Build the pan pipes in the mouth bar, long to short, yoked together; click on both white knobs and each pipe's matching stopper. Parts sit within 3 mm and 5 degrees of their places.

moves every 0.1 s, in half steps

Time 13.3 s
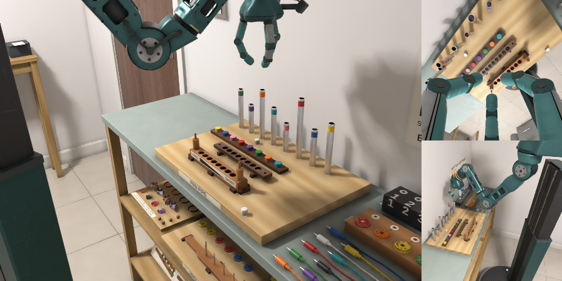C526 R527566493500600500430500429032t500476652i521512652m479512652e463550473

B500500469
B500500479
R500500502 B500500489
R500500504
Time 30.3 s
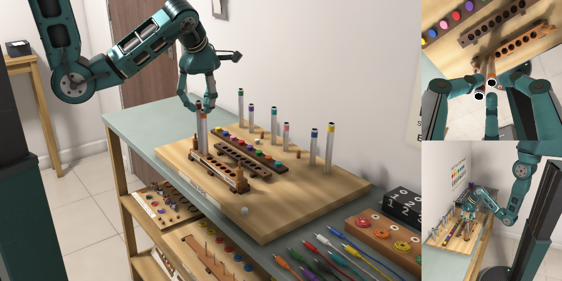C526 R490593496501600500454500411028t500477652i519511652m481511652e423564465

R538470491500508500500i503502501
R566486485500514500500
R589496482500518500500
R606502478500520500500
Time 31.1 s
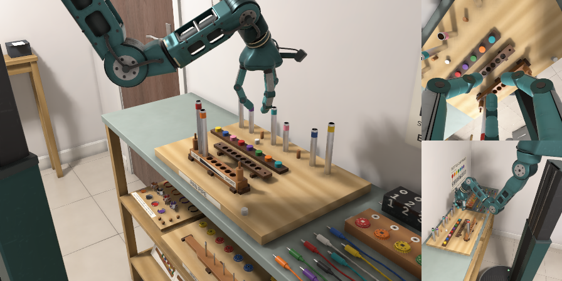C526 R528592487499600500432500427032t500476652i521512653m479512652e452557467

R615504475499524497500
R617506476499522497500
R615506475499522497500
R611506475501520498500
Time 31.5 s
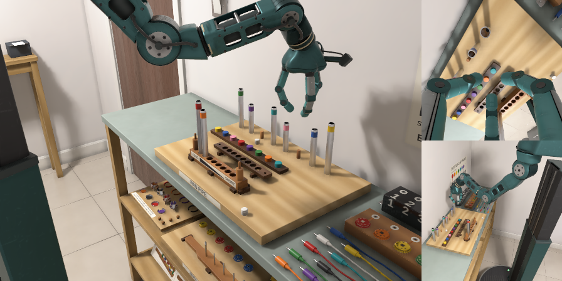C526 R552593481499600500421499438032t500476652i521512653m479512652e471546467

R601508478501516498500
R580514482
R554518489500502496500
R526512495
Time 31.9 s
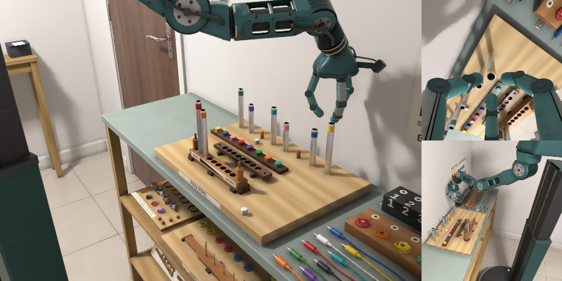C526 R566596478499600500418499442032t500476652i521512653m479512652e486531466

hold
hold
hold
R499520502t500502500i497498500m502499500
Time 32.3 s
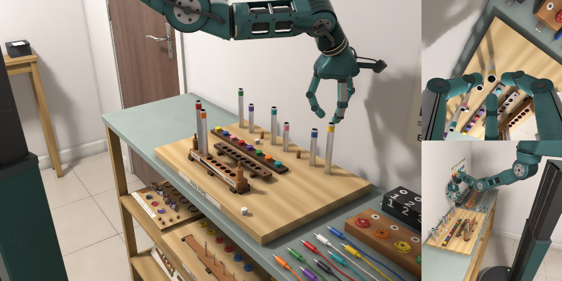C526 R567596478500600500418500442032t500476652i521512653m479512652e486530466

R499536502t500507500i493496500m507496500
R497540501t500511500i489494500m510494500
R500532500t500506501i495497500m505497500
R500520500t500509496i487493493m512493493
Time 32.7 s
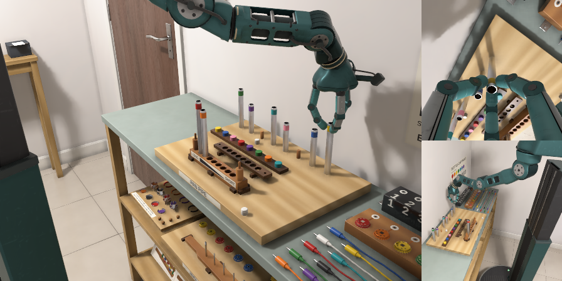C526 R566604478500600500418500442014t500484653i513508653m487508653e488528466

Rt500521488i473484480m527485481
Rt500532477i462478464m537478465
Rt500532476i461478462m538478463
Ri462478463m537478464
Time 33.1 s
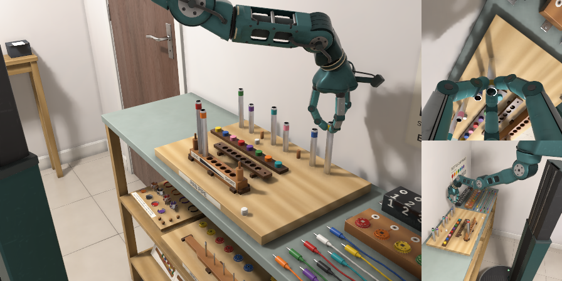C526 R566604478500600500418500442008t500487650i511506651m489506650e489527466

R500496500t500531477
R500474500
R497452501
R486450503500498500500
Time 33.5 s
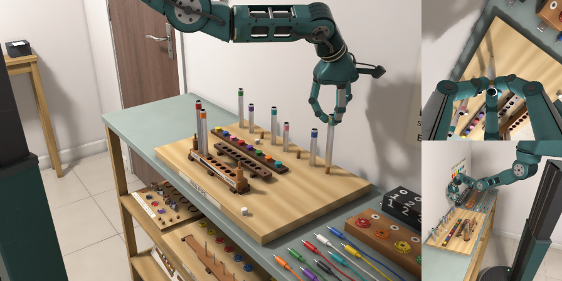C526 R566598478501600500418501442008t500487650i511506651m489506650e486530466

R470464505499494502500
R444478510499488502500
R421486514500484500500
R401494517500480500500
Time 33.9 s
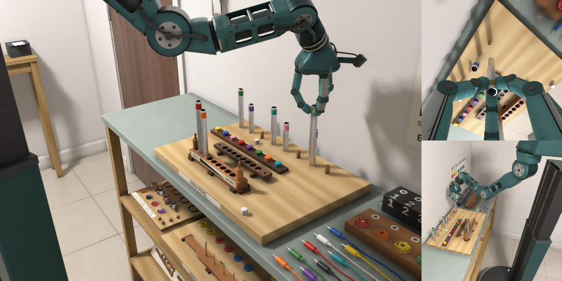C526 R554593480501600500424501435008t500487650i511506651m489506650e476542466

R391496519499478502500
R384498521499476502500
R384498521501476503500
R384498521501476503500
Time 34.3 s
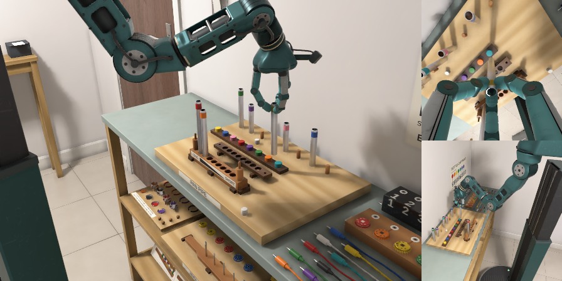C526 R530592484501600500435501424008t500487650i511506651m489506650e458555466

R386498521499476502500
R386498521499474502500
R387498520501476503500
R391498519501480503500
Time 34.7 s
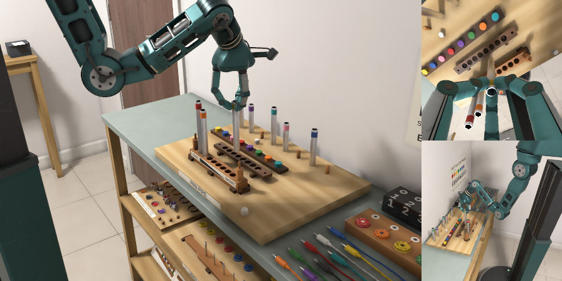C526 R507592489501600500449501414008t500487650i511506651m489506650e440562466

R400502518499484502500
R423508515499490502500
R449514510
R476512506
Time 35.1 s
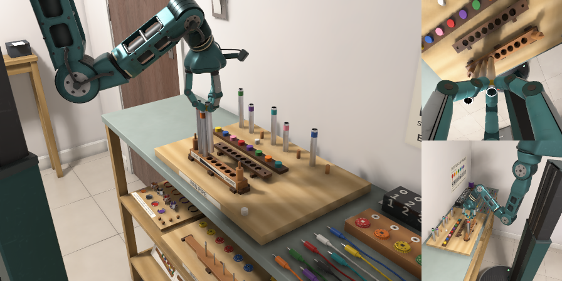C526 R492593491501600499454500411008t500487650i511506651m489506650e426564465

R492506503501500503500
R502502501
hold
hold
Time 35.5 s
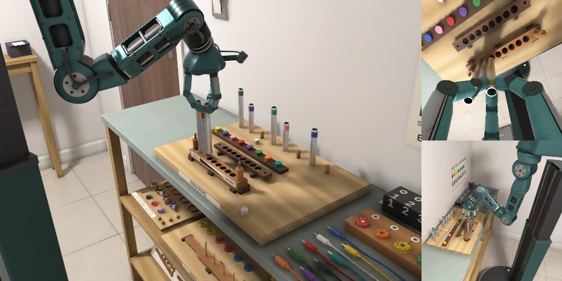C526 R492594491500600500454500411008t500487650i511506651m489506650e425564465

hold
R499510497
R500520496
R500520496
R500516500
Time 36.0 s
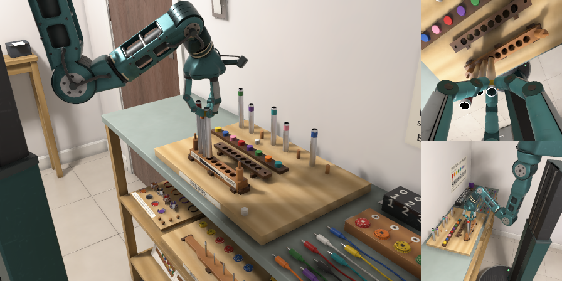C526 R492597491500600500454500411008t500487650i511506651m489506650e424564465

R497514501
R498512499
R500506500
hold
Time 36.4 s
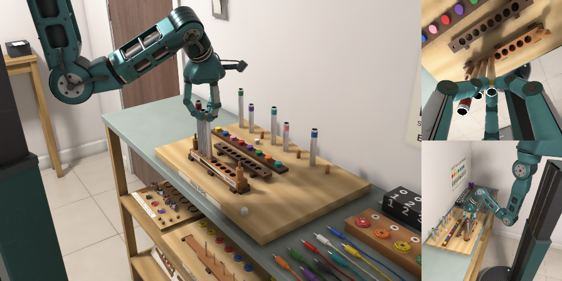C526 R492599491500600500454500411008t500487650i511506651m489506650e423564464

hold
R500500500
R500502500t500524484i470482475m530482476
R499518502t500509496i488493494m511493494
R501530503t500499500i500500501m500500501
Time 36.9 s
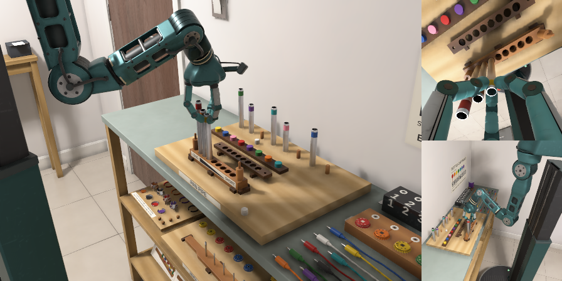C526 R492602491500600500454500411010t500486651i511507651m489507651e422564464

R499524502t500499500i501500500m499500500
Rt500499499i501501499m499501499
R500502500t500499499i501501499m499501499
R500496500t500494500i506503500m495503500
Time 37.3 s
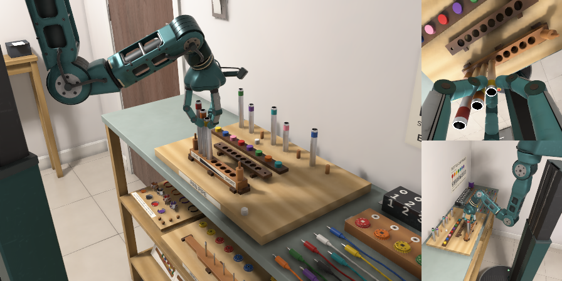C526 R492604491500600500454500411015t500484650i513508651m486508651e421564464

R500470500t500491501i508505500m492504500
R500442500i507504501m493504501
R503428503500502500500t500497501
R503430510t500499501
